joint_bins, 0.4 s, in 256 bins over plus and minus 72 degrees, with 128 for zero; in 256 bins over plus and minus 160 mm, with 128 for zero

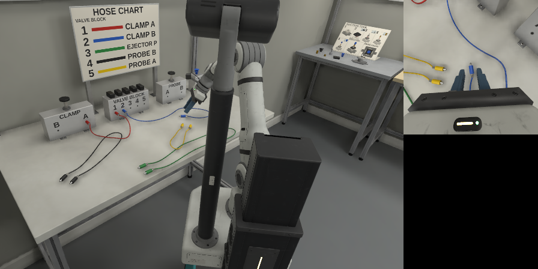R joints -20 24 99 38 57 -103, 536 295 909, -9 51 -85, 98 20 1, 28. Torso joints 353. Base. Camera -629 168 1513, 84 3 -54, 8 -99 7

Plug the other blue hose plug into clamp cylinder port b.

127 133 128 130 126 121 64 128 128 128 128
